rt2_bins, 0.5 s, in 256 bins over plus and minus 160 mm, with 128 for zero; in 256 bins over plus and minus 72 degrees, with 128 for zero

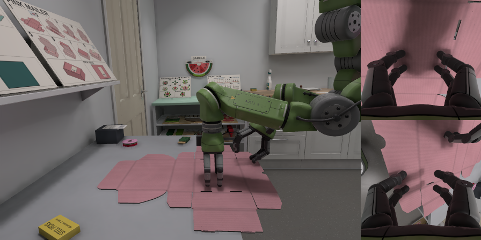R 426 -83 904, 54 4 -84, 84 -3 54, 56, tips 19 -36 146, 18 35 146, -18 35 146, -18 -35 146. L 553 52 879, 0 0 -100, -1 100 0, 64, tips 18 40 147, 18 -40 147, -18 -39 147, -18 39 147. Base. Camera 587 725 1215, 9 -97 -22, -100 -8 -4

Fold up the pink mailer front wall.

0 124 146 106 130 124 129 141 128 128 128 128 128 128 128 128 128 128 128 128 128 128 123 128 128 128 125 128 128 128 128 128 128 128 128 128 128 128 128 128 128 128
